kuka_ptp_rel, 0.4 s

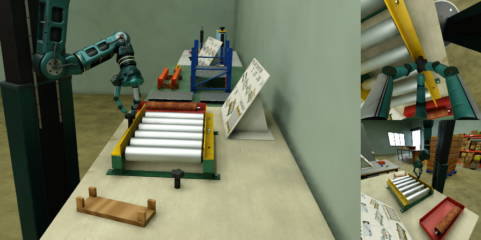R joints -73 -18 128 -42 -108 -100, 200 150 155, -1 -1 -100, -93 37 0, 22, tips 0 -19 153, 17 10 153, -17 10 153. Torso joints 833. Base. Camera 1078 -813 551, -53 78 -32, 82 57 1

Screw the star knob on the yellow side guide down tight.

PTP_REL {A1 8.52, A2 -8.68, A3 5.07, A4 17.45, A5 31.58, A6 -39.42}
GRIP(22.8)
SET_index({index_x -0.5, index_y -0.3, index_z -0.9})
SET_middle({middle_x 0.3, middle_y 0.4, middle_z -1.2})
